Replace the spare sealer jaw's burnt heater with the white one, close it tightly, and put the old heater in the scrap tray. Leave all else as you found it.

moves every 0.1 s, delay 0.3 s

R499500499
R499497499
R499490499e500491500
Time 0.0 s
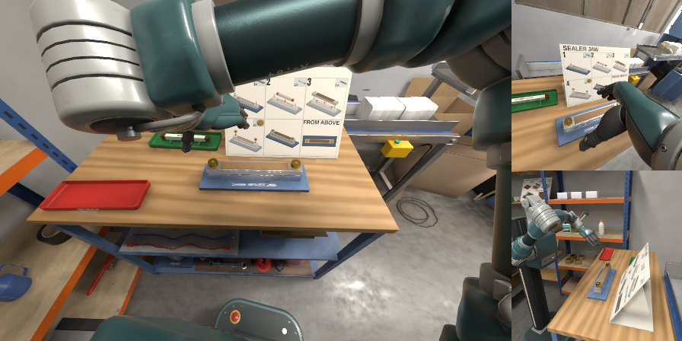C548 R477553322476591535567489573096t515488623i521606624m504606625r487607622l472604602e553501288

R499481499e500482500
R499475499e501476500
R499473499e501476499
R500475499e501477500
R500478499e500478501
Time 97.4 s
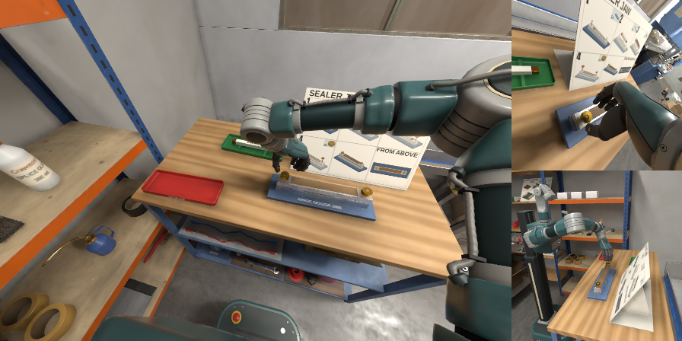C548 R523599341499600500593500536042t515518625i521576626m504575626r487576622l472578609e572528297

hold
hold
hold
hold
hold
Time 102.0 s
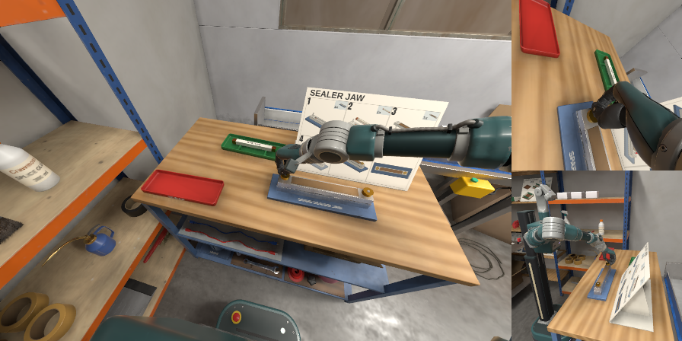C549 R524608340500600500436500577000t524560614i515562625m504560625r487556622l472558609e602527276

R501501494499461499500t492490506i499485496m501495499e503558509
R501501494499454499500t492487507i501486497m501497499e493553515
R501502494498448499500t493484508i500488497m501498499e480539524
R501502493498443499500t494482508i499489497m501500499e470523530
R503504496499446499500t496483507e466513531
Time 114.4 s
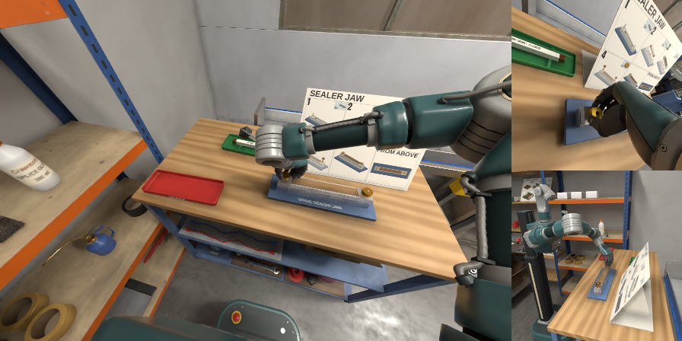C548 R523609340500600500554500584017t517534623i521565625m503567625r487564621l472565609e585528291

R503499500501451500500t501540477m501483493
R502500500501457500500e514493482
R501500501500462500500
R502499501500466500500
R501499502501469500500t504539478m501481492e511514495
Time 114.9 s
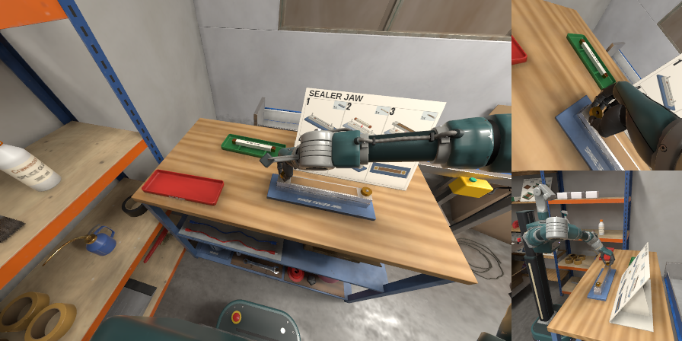C548 R523609340500600499474501597018t515534623i522565625m504568625r487564621l472565609e599528280

R501499503501470500500e516535498
R500499503501468500500e517550500
R500499503501464500500e511558504
R500499503501460500500t506540477e502556509
R500499503500455500500
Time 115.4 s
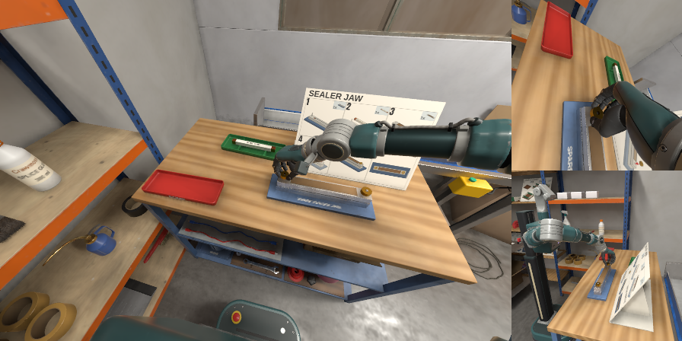C548 R524609340501600500424501566018t512534623i522564625m503569625r487564621l472565609e603532277

R500499503500450500500
R499499503500446500500
R498499503500445501500e464509533
R497498502500450500500
R496498502500457500500t507540477m502481492
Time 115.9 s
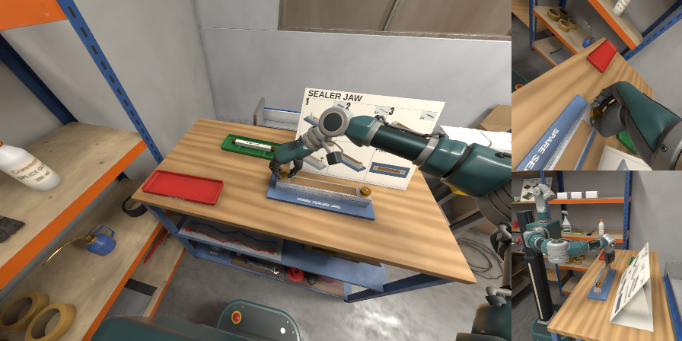C548 R524609340501600500400501500018t513534623i522564625m503569625r487564621l472565609e602554283

R496498501500472500500
R496498500500487500500
hold
R496498499500499500500
hold
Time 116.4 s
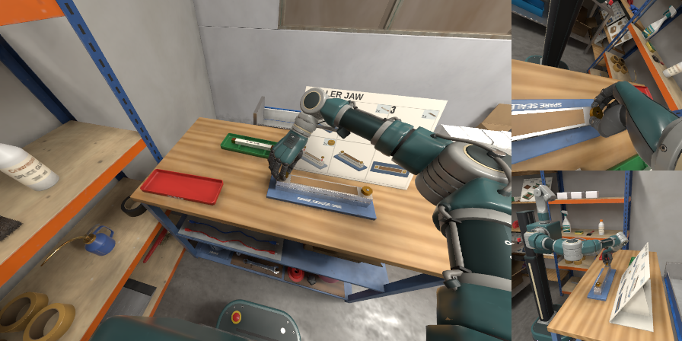C548 R525608340500600500428500430018t514533623i522564625m504568625r487564621l472565609e587556295

hold
hold
R496491499t506538479i498477490m500485493
R497484498t505531485i498481492m500487494e501490500
R500478493501503500500t504524490i498485494m500489495
R505478485500506500500t502518494i499488496m501491496
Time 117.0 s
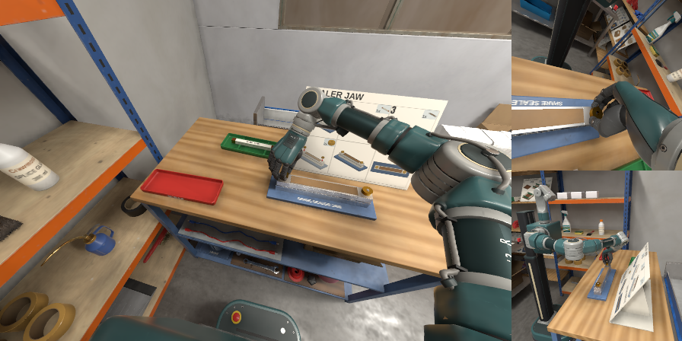C548 R525608340500600500430500428018t514533623i522564625m505568625r487564621l472565609e586556295

R517488472500512500500t502514495i499489496m501490496
R525497462500518501500t502512496i500489497
R529504455500521501500t502512496i499491497m501491497e552503450
R528505453500521501500t501511497i499492498e547500445
R526510455500520500500i499494498m501493498
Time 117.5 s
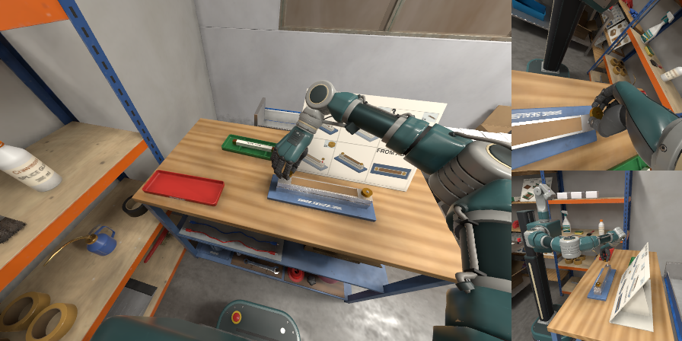C548 R528602335500600500425500434019t515532623i521565624m504568624r487564621l472565609e594553290

R524517460499518500500m500494498
R517528472499513500500t501512497i500495499
R509538484499508500500m500495498
R503542493
R501539498t500511497e501513497
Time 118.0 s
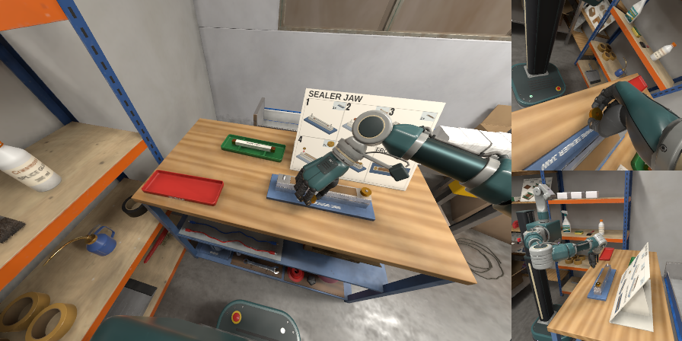C548 R542606314500600501407500464020t515530624i521564624m504566624r487564621l472565609e616555264

R499530500t500512497i499492498m501492498r500497500l501498500e499510501
R499520500e500506500
R499510499r500498500
hold
hold
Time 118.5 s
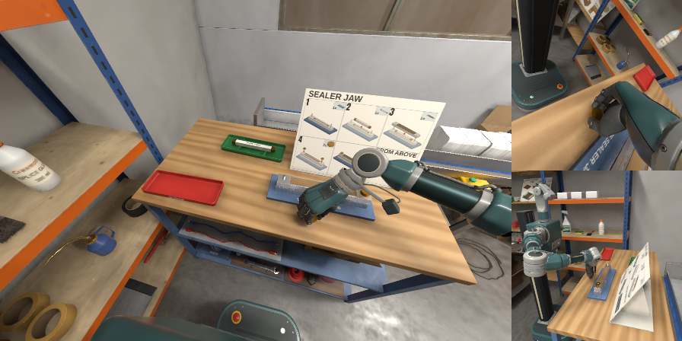C548 R545625309500600499404500471020t515530624i521564625m504567624r487563621l472565609e618562259

Rt501511497i500495498m500495498
Rt500504499i500499499m500498499
Rt500499500i500501500m500501500l500501500
Rt500499500i500501500m500501500r500502500l500502500
Rt500498500i500502500m500502500r500503500l500503500
Rt500498500i500502500m500502500r500504500l500503500
Rt500493500i500506500m500506500r500507500l500507500
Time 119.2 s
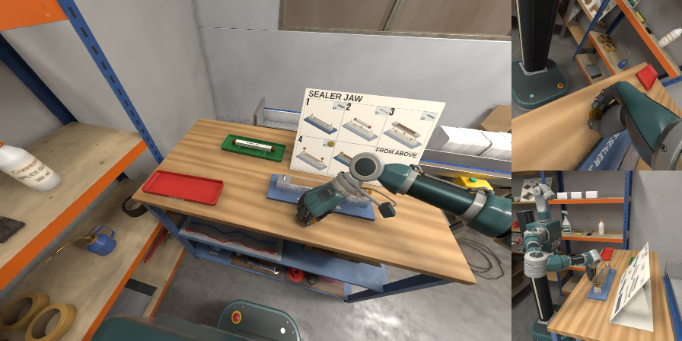C548 R545627309500600500404500471021t515529624i521564624m504567624r487561621l473564609e618562259

Rt500490500i500509501m500509501r500513500l500512500
Ri500509501m500506501l500511500
hold
hold
hold
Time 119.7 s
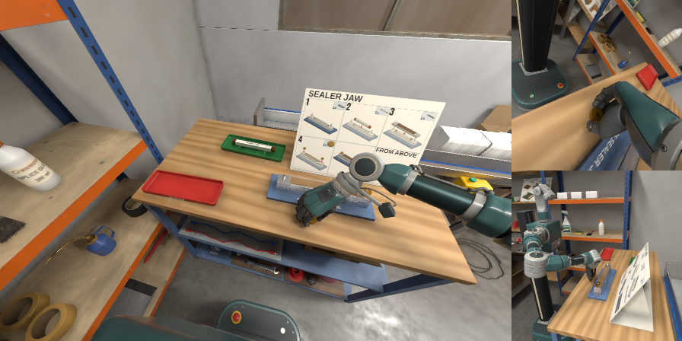C548 R545627309500600500404500471034t515522624i521570625m504573624r487570622l473572609e618562259

R499498499
R499489499m500501500
R499478499
R499468499
R499463500
R499460502500502500500e502484498
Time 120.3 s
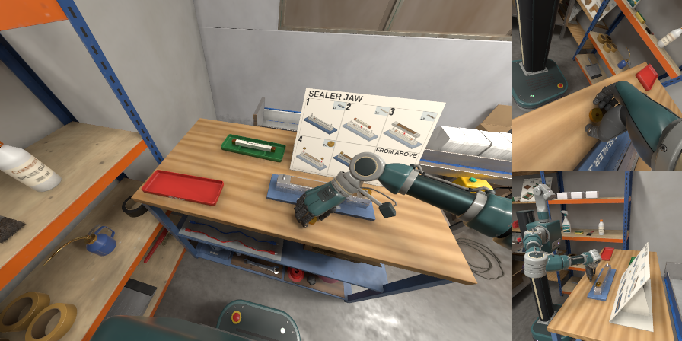C548 R545626309500600500404500471044t515517624i521576625m504576625r487577622l473579609e618562259

R499460505500506500500e502484497
R499465515500517500500e501486497
R499473527500529500500e501488497
R500485537500539500500e501490497
R501494540500543500500
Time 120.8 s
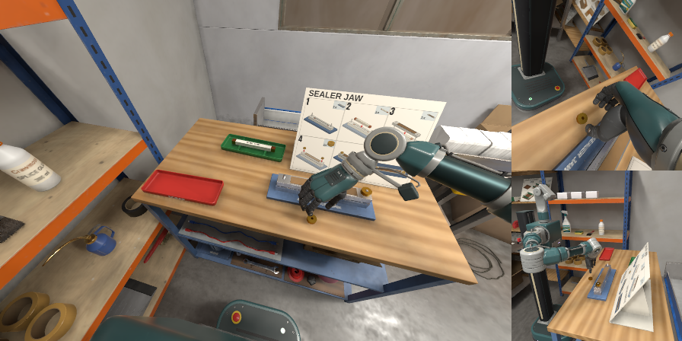C548 R545607310500600500403500474044t515517624i521576625m504577625r487577621l473579609e619555257

R502499539501545500500
R502499537501545500500
R504500532501545500500
R505500529501545500500e497488505
R507500524501545500500e496487506
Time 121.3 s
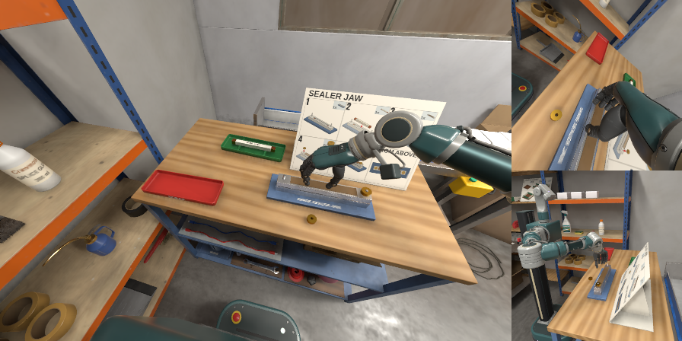C548 R546600328500600499407501537044t515517624i521576625m504577625r487577621l473579609e619550257

R509499521501545500500e494490510
R511500517501545500500e493493512
R513500514501545499500
R514500509501545499500
R516500505501546499500
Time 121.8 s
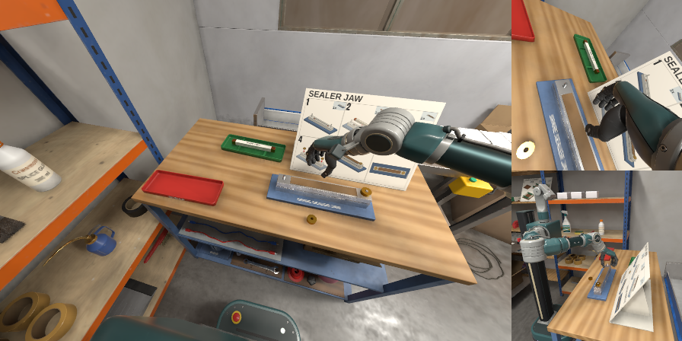C548 R549600342499600499460501592044t515517624i521576625m504577625r487577621l473579609e617545260

R518500500500546499500e487494519
R519500497500545499500e488495518
R521500492500545499500e489497516
R524501487500545499500e490497513
R526501482499546499500
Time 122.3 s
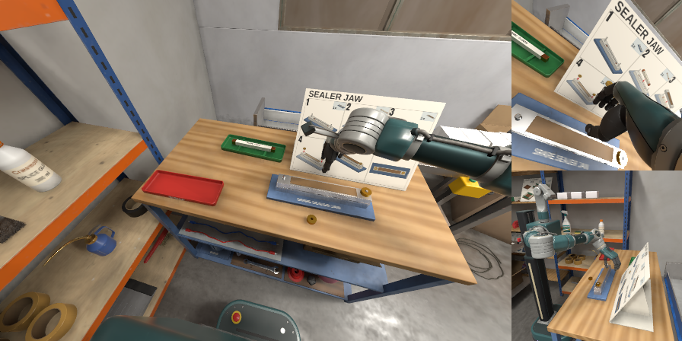C548 R557600346499600500536500593044t515517624i521576625m504577625r487577621l473579609e612542268

R527500479499545499500
R527500477499545500500e495488503
R528501474499545500500e494475500
R528499473499544499500e493467497
R526500473499541500500e497479495
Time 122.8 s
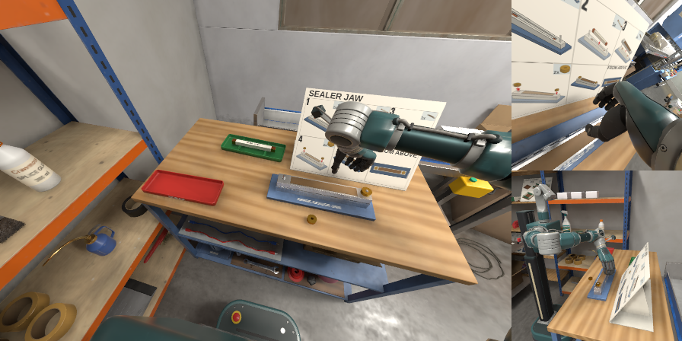C548 R569600340499600501591500541044t515517624i521576625m504577625r487577621l473579609e608541274

R522500478499533500500e501491494
R516500483498523500500e502498496
R508500491499512500500e501498498
R502499496499505499500
hold
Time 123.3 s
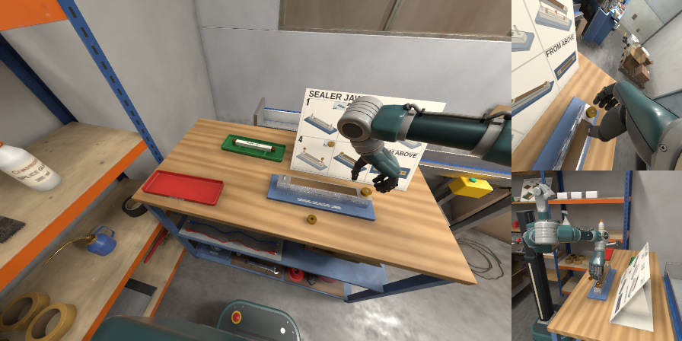C548 R583600329499600501596501471044t515517624i521576625m504577625r487577621l473579609e607531271

hold
hold
hold
hold
R500508499t500503500i500499500r500499500l500499500
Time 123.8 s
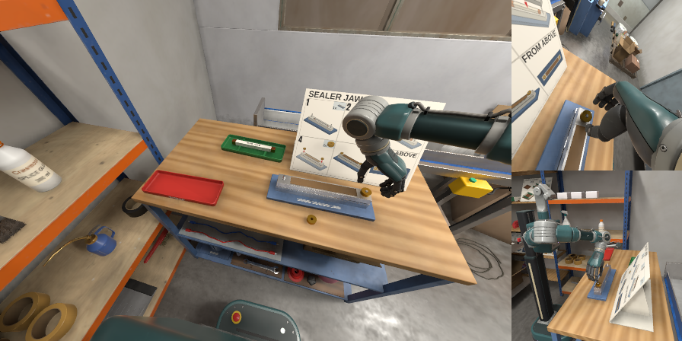C548 R585601326500600500592500461044t515517624i521576625m504577625r487577621l473579609e607530271

R501517499t501508499i500496499m500498499
R502522499t500503500i500498500m500499500
R501520499t500499500i500501500m500498500r500499500
R499515499i500502501
R498509499i500501500
hold
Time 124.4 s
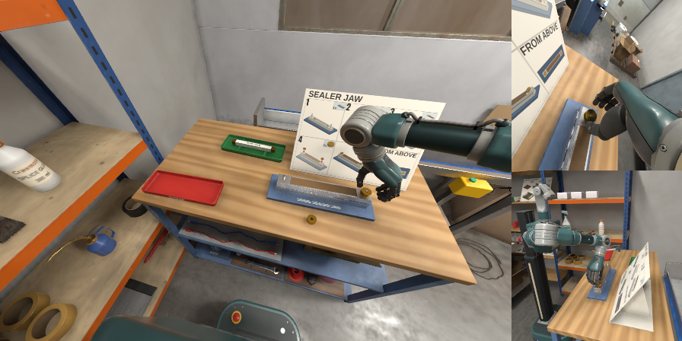C548 R586607326500600500592500461038t515522624i521573625m504576625r487576622l473578609e607533272

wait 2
Rt500502500i500497500m500498500r500497500l500498500
Rt500508500i500492500m500492500r500492500l500492500
R499500499500499500500t500511500i500488500m500488500r500488500l500488500
R499500499500498500500t500511500i500490500r500490500l500489500
R499499499500497500500t500507498i500496499m500499499l500494500
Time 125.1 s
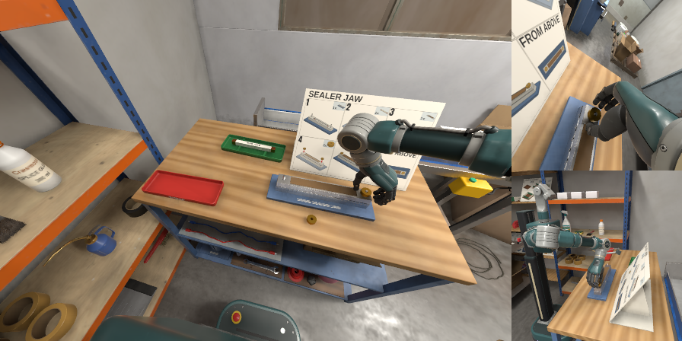C548 R586611326500600500592500461040t515519624i521574625m504574625r487575622l473577609e607535273

R498499499500495500500t501517494i499493497m501498498
R498500499500491500500t503529489i499487495m501494497
R499499499500486500500t503530488i499485494m501492497e504497493
R499499498501477500500i499483494m500491497r500498500l500498500
R500499498501467500500t502529488i499482494m500490497l500497500
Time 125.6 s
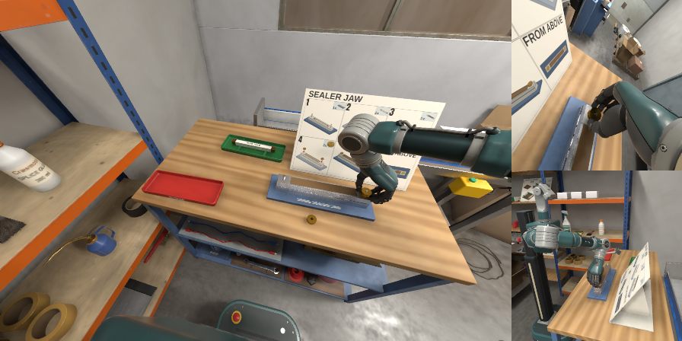C548 R586611326500600500594500465022t516528624i521565625m504566625r487563622l473565609e608535272

R500499499500456500500e517497471
R499499499500449500500t501529488e522506462
R499499498500446500500
R499500498501445500500
R499500499501444500500e523527443
